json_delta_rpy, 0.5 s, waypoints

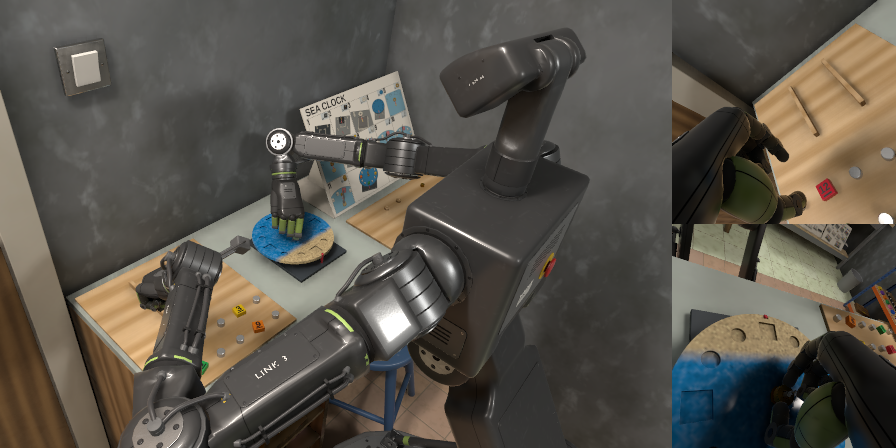R 502 -96 38, 0 1 -100, -80 60 0, 7, tips 17 31 107, 18 62 108, 7 43 74, -10 40 66, -21 39 60. L 433 296 117, 0 -1 -100, -100 6 0, 21, tips 15 -22 125, 15 -71 126, 7 -44 74, -10 -40 66, -22 -39 59. Base. Camera -164 679 864, 45 -65 -61, -77 -63 9

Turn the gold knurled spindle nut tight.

{"right": {"position": {"x": 0.0, "y": -0.4, "z": -0.3}, "rotation": {"roll": -0.4, "pitch": -0.1, "yaw": -27.6}, "grip": 0.00, "thumb": {"thumb_x": 0.6, "thumb_y": 4.2, "thumb_z": -3.2}, "index": {"index_x": 0.9, "index_y": -6.9, "index_z": -3.7}, "middle": {"middle_x": 0.0, "middle_y": 0.0, "middle_z": -3.0}, "ring": {"ring_x": 0.0, "ring_y": 0.0, "ring_z": -2.5}, "little": {"little_x": 0.0, "little_y": 0.0, "little_z": -2.0}}, "left": {"position": {"x": 0.0, "y": 0.1, "z": -0.1}, "rotation": {"roll": 0.1, "pitch": 0.0, "yaw": 0.0}, "grip": 0.22, "thumb": {"thumb_x": 0.2, "thumb_y": -0.1, "thumb_z": 0.0}, "index": {"index_x": 0.6, "index_y": 0.2, "index_z": -0.3}, "middle": {"middle_x": -0.2, "middle_y": 0.0, "middle_z": -0.8}, "ring": {"ring_x": 0.0, "ring_y": -0.2, "ring_z": 0.0}, "little": {"little_x": 0.2, "little_y": 0.0, "little_z": 0.0}}, "base": {"forward": 0.0, "left": -0.2, "turn_left": 0.0}}
